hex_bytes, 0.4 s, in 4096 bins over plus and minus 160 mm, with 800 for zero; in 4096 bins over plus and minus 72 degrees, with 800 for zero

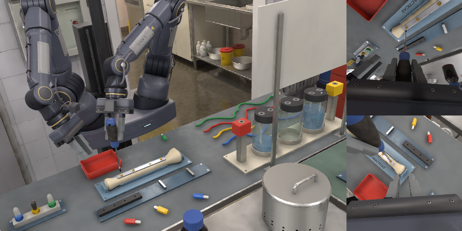R -329 586 898, 48 87 -13, -25 -1 -97, 20. L -241 552 931, -12 88 -47, 97 0 -23, 31. Base. Camera 741, -4 47 88, 100 9 0

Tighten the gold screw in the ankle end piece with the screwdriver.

800800800800800800D2685680A86B800800800FFF800800800
